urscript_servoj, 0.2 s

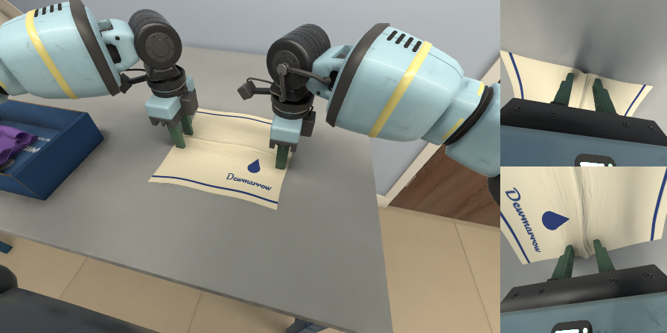R joints 125 3 -87 71 -92 92 -22, 569 31 14, 0 0 -100, 100 -1 0, 35. L joints 129 45 -93 93 92 -89 -42, 575 259 14, 0 0 -100, 100 0 0, 34. Torso joints 256. Base. Head 14 50. Camera 232 18 371, 62 16 -77, 24 -97 0
servoj([2.1901, 0.0549, -1.5222, 1.2309, -1.5999, 1.6102, -0.3901]) # right
rq_move(175) # right
servoj([2.2579, 0.7851, -1.6239, 1.6148, 1.6093, -1.5516, -0.7404]) # left
rq_move(176) # left
set_torso([0.256])
set_base([0.000, 0.000, 0.0000])
set_head([0.2442, 0.8726])

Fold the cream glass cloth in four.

servoj([2.1867, 0.0534, -1.5250, 1.2274, -1.6038, 1.6056, -0.3921]) # right
servoj([2.2525, 0.7853, -1.6266, 1.6139, 1.6062, -1.5450, -0.7414]) # left
set_head([0.2457, 0.8724])
